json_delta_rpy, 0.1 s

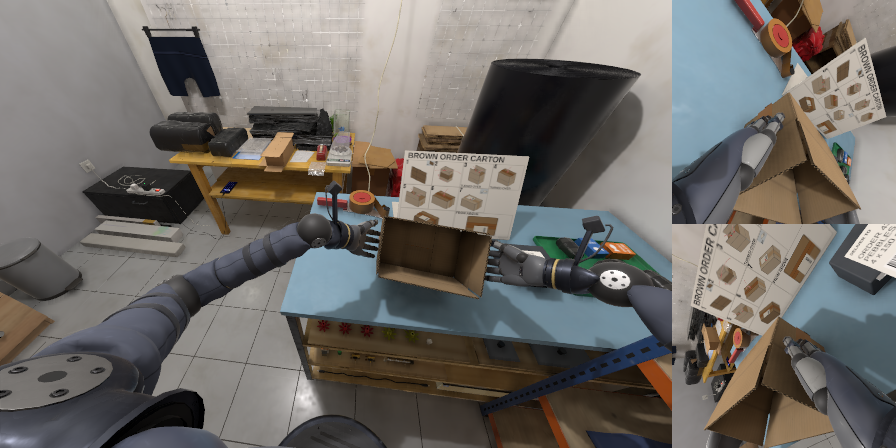R 558 -184 981, 5 99 -11, 67 -12 -74, 31, tips 56 104 74, 27 144 96, 4 156 99, -18 145 97, -40 122 85. L 550 -1 981, 18 -98 -11, -65 -20 73, 31, tips 56 -104 74, 28 -143 97, 5 -155 99, -18 -146 95, -40 -122 85. Base. Head 17 43. Camera 129 24 1401, 70 22 -68, 30 -96 0

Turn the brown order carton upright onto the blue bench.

{"right": {"position": {"x": 5.4, "y": 0.2, "z": 1.9}, "rotation": {"roll": -0.3, "pitch": 3.7, "yaw": -0.2}, "grip": 0.17, "index": {"index_x": -0.1, "index_y": -0.7, "index_z": 0.9}, "middle": {"middle_x": 0.1, "middle_y": -1.5, "middle_z": 1.2}, "ring": {"ring_x": 0.4, "ring_y": -1.0, "ring_z": 1.1}}, "left": {"position": {"x": 5.8, "y": 0.2, "z": 1.9}, "rotation": {"roll": -0.1, "pitch": 3.9, "yaw": -0.3}, "grip": 0.17, "ring": {"ring_x": 0.9, "ring_y": 1.0, "ring_z": 1.4}}}
